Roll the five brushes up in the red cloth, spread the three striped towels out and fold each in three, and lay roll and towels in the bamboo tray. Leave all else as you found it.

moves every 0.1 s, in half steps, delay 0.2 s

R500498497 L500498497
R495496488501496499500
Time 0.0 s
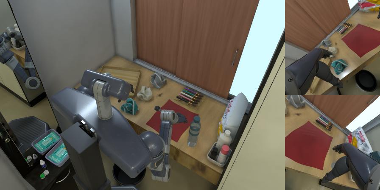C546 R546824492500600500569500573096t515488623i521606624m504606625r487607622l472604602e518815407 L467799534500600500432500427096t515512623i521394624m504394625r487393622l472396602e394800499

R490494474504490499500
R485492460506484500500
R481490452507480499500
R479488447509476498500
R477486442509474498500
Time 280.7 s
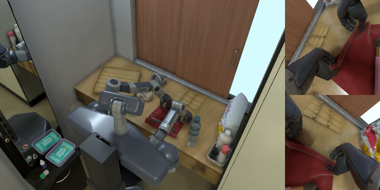C546 R564857527486598489578518560025t515527624i521566625m504567625r487567621l473569610e510818452 L534857560483599495405483474026t515473624i521432625m504433625r488433622l472431609e447779532

R511502506499500501500t500498500i500509501m500502500r500502500l500502500 L511500509t500502500i500494501m500498500r500498500l500498500
R510502508 L511500509
R510502508 L511500506i500496501
L507500505i500497501e520496498
Ri500506502 Le513496499
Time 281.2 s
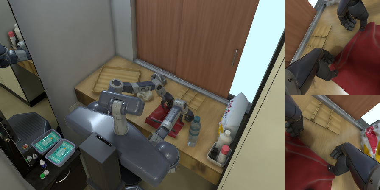C546 R566857530485598489578519560031t514525624i521571625m504569625r487570621l472571610e512816454 L537857562482598495405482475030t514475624i521429625m504431625r488430622l472428609e452780531

Ri500505502 L499502499501500501500i500498501
hold
Ri500504501 Li500499501
R503506497
R503502497t501496500i500507500m500503500r500504500l500504500 L500500497t501505500i500495500m500496500r500495500l500495500
R500490497t501490500i500516499m500510500r500510500l500511500 L499488499t501511501i500488500m500490500r500490500l501492500
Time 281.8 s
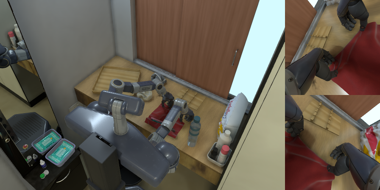C546 R566857530485598489578518560031t514524624i521571626m504570625r487570621l472571610e512815454 L537857563482598495405482475030t514475624i521429626m504431626r488430622l472428609e453779531

R499476496i500517499 L499474499t500510500i500487499
R496466493i500507499 L496466496i500494499l500494500
R491466487t500496500i500498500m500503500r500503500e487492504 L491464487i500501500
R480468478504496496500t500494500i500499500m500505500r500506500l500505499 L483466481502498496500t500509500i500495500m500491500r500491500l500490500
R470472470509490492500 L474470475502498493500t500510500i500493500m500490500r500490500
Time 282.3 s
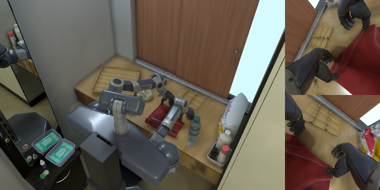C546 R566852529485598489578519560052t515515624i521585625m504579625r487579621l472582610e511814455 L537852562482598495405481475051t515485624i521418625m504421626r488421622l473419609e450775532

R465474464512486489500i500501500 L468472470502498490500e444474507
R462476458512488489500 L466472466502498490500
R460478456510488491500 L464474463502498490500l500498499
R460478456509488489500 L464474463503498492500
R461476457509488489500 L465474464503498492500l500499500
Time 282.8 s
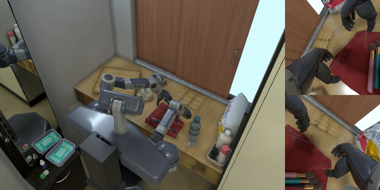C546 R557845521495600497573506568060t515510624i521584625m504584625r487585621l472587609e502824442 L529844555490599497404489472069t515495624i521411625m504411626r488411622l473410609e434768534

R462478458510486491500 L465476464502500490500l500501501e451474493
R465480456510486491500 L466478463502500490500l500501501e455478492
R467482454508486490500t500496500i500504500m500504500r500504500l500504500e496528445 L469480463502498493500t500503500i500496500m500496500r500496500l500497499e457482491
R473484455506482495500t500495500i500505500m500506500r500505500e502526452 L478486463502494493500t500510500i500490500m500490500r500489500l500492496e468482491
R480488454503476497500m500505500e512524460 L482492462502490493500i500490500m500490500
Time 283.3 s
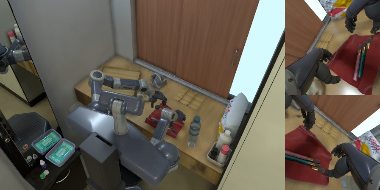C546 R547839510505600507564491577060t515509624i521584625m504584625r487585621l472587609e499833426 L520837546499600500404499471070t515496624i521411625m504411626r488411622l472410609e420761532

R484490452503474500500l500501500e516520461 L488496463503488494500i500494500l500494497
R485492451503474500500 L491498460502488496500l499495498
R490492450501472499500 L491500460500490494500
R491492446501472499500t500496500i500504500m500504500r500504500l500504499 L489500461502490493500
R496492439503474500500t500495500i500505500m500505500r500505500l500504498 L492502461503488494500
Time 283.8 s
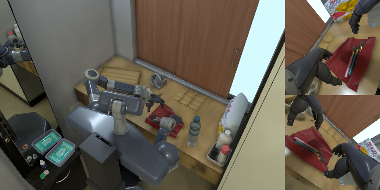C546 R542836497506599512544486589070t515505624i521589625m504589625r487590621l472591609e504840414 L516836536505600502408505462090t515506624i521401625m504401626r488400622l473403606e414760530

R503492432503476500500t500495500 L495502462503488494500t500504500i500496500m500496500r500496500l500497498
R511490428503476500500 L496506460503486494500t500507499i500494499m500493500r500493500l500495497
R512490427503476500500 L499510460504484496500i500494499e507546502
R514492426503476500500 L502510460504484496500
R515492427501478501500t500496500i500505500m500505500r500505500l500506497 L502512460504484496500
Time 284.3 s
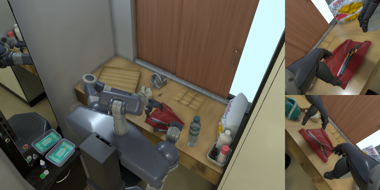C546 R542833480504599516521483596080t515499624i521594625m504594625r487594621l473592608e514843398 L514837526510599506414512451096t515511623i521396625m504396626r488395622l473399604e412772530

R516492431501482501500t500489499i500512499m500512500r500509500l500509496 L502514460504484496500
R516492434501486501500 L502514460504484496500
R519492437501490501500r500506500 L502514460506484495500
R521494440500490500500r500505500l499506497 L502512460506484495500
R521494440501490499500t500499500r500503500e498496477 L502512458504484496500
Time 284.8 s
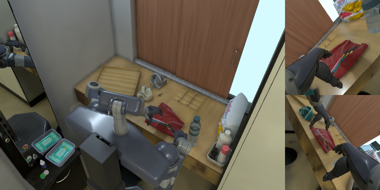C546 R546831463501598518505482598096t515490624i521605624m504604625r487602622l473599605e519843386 L514840517513599511422517440096t515513623i521396625m504394626r488393622l472398603e417784530

R521494440503490500500e498496480 L502514460504484496500
R523494439501490501500e502496479 L502514460504484496500
R523494439501490501500e515488457 L502514460503484494500
R521494440500488500500e523478430 L502514460503484494500
R520494444500490500500e522472423 L502512463504484496500
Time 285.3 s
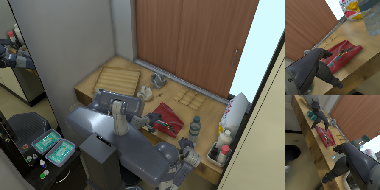C546 R553829445499598521494479598096t515488623i521605625m504606625r487607622l472604602e520841375 L515844506516597518435524428096t515513623i521396625m504394626r488393622l472398603e430800527

R512496465501494501500e511480450 L501508477504490499500
hold
L497500500
hold
hold
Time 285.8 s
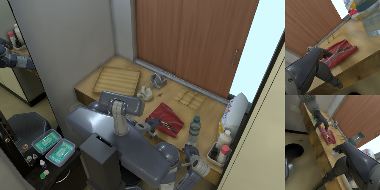C546 R556828436497598521489478597096t515488623i521605625m504606625r487607622l472604602e523836365 L516847500516596522442528423096t515513623i521396625m504394626r488393622l472398603e437806524

hold
hold
L497500500
hold
hold
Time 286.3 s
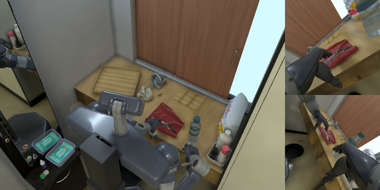C546 R556828436497598521489479597096t515488623i521605625m504606625r487607622l472604602e523836364 L516847500516596522442528423096t515513623i521396625m504394626r488393622l472398603e437806524

hold
Lt505497501i500496499
Lt534476502i502486494m500491499r500497499
Lt557446489i503476487m500481495r499489496l498496498
Lt554419469i505471480m501467487r497473486l493489493
Lt517411453i504474478m501464480r496470481l490482486
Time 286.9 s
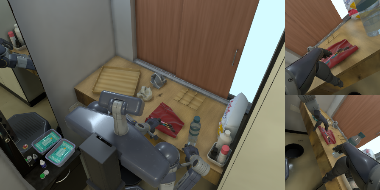C546 R556828436497598521489479597096t515488623i521605625m504606625r487607622l472604602e523836365 L516847500516596522442528423096t535501625i522387621m504389625r488391621l472398603e437806524

Lt487433461m501477485r496477482l490484485
Li501492491m500489491r498488489
Lt487487492i501496496m500494494r499494494
Lt492495499i501497496l499497496
L497508497503498497500
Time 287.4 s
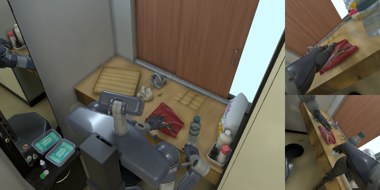C546 R556828436497598521489479597096t515488623i521605625m504606625r487607622l472604602e523836365 L516847500516596522442528423031t564401577i526359601m505351606r483358601l462380589e437806524

L495526491506498495500i500498497e506508495
L492538485509498492500t499499499i500500499e509512492
L491542484510498491500e509518489
L489542485512498492500
L489542485512498492500
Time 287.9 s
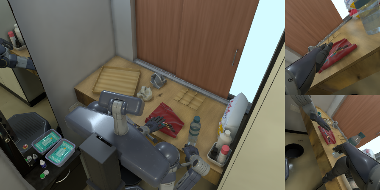C546 R556828436497598521489479597096t515488623i521605625m504606625r487607622l472604602e523836365 L515853498520594528445534424030t556396575i527357597m505346602r483355598l461380588e439808522

L492542485512498492500
L492542485510498493500
L492538488507498493500
L495530494
L497524497
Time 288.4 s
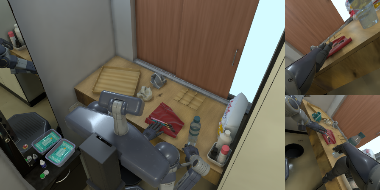C546 R556828436497598521489479597096t515488623i521605625m504606625r487607622l472604602e523836365 L513865495526589538449546427030t556396574i527357597m505346602r483355598l461380588e441815517

L499524499
L500520500
L499512501e506498500
L499508501
L500508500
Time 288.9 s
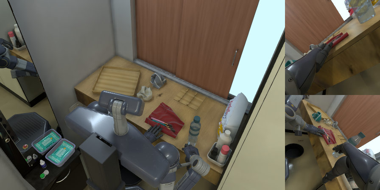C546 R556828436497598521489479597096t515488623i521605625m504606625r487607622l472604602e523836365 L513871495527588538450547427030t556396574i527357597m505346602r483355598l461380588e442817516

L503506503
L507502510
L509500513
L509500513
L511500515
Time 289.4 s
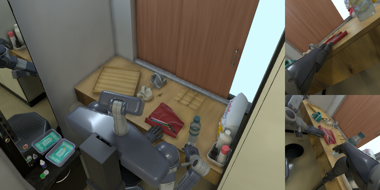C546 R556828436497598521489479597096t515488623i521605625m504606625r487607622l472604602e523836365 L514873496527588538450547427030t556396574i527357596m505346602r483355597l461380588e442816516

L509500516i500500501
L508498515
L509498513
L511500515m500501501
L512500513
